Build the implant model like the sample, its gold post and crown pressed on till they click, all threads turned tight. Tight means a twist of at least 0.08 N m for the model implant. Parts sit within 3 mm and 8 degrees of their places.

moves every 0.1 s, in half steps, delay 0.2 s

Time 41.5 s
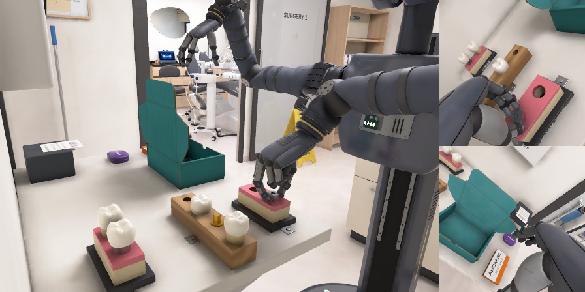C518 R488513504500600500421500439096t515488623i521606624m504606625r487607622l472604602e535526560 L530572396500600500599500510015t519469624i524436625m506442624r490459558l479460552e603508335

L499498504500560502500t495479493i498514496m500505498r500499499l500499499
L499498506502554502500t492480493
L499498506502534500500
Lt488480492m501502499r500498499
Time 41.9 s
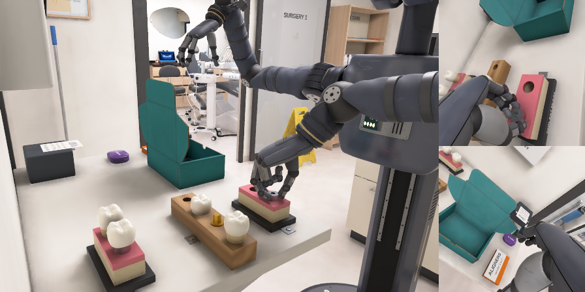C518 R488513504500600500421500439096t515488623i521606624m504606625r487607622l472604602e534526560 L530572395500600500595500470013t523468624i524436626m505444623r490458556l478459551e609510331

hold
Lt486480492m501501499
Lt491486495i498511496
L501498506t507497500i499503499m499500500r500501500
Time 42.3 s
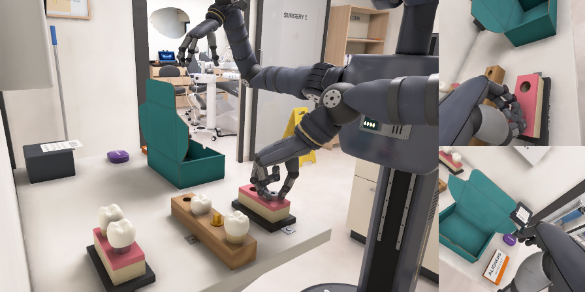C518 R487513504500600500421500439096t515488623i521606624m504606625r487607622l472604602e534526560 L530572395499600500594500465011t512467623i524436626m505445623r490457556l478458551e609511331

L503498505t515506502i500498500m499498500
L504498503t514507502i500496500m499496501
L504496503t512507501i500495500m500495500e500490502
L502480500t506504500i500495500m500494501r500500501
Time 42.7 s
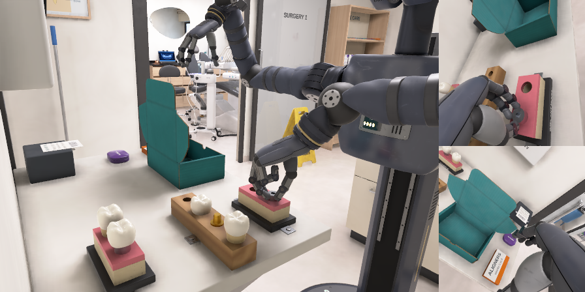C518 R487513504500600500421500439096t515488623i521606624m504606625r487607622l472604602e535526560 L530572395499600500593501464016t516470624i524435625m505444623r490458556l478458551e610511331

L500462500t501505500i500496500m501490501r500501503l500500502
L497452495t497504500i500498500m501491501r500501504l500501503
L489450492500494500500t495503500m501493501r500502507l501502506
L480466486500480500500t495501500l500501504
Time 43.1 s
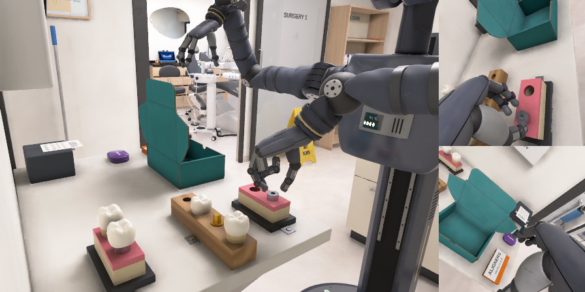C518 R487513504500600500421500439096t515488623i521606624m504606625r487607622l472604602e535526560 L530566396500600500593501464027t521474624i524430625m505435624r490458557l478459552e610508331

L473484483500470500500r500501504
L468496478500464500500r500500502l500500502e485480516
L464498475500462500500t499500500r500500502
L464498475500462500500
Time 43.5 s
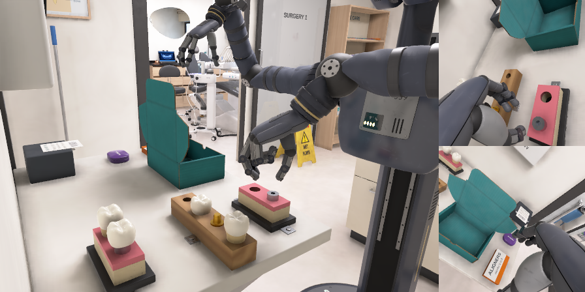C518 R487513504500600500421500439096t515488623i521606624m504606625r487607622l472604602e535526560 L524560392500600500599500483031t516476624i524430625m506431625r490460564l478460557e608503334

L464500475500464500500r500500502l500500502
L462500473500464500500
L462500475498462500500
L462500475498462500500l501501501
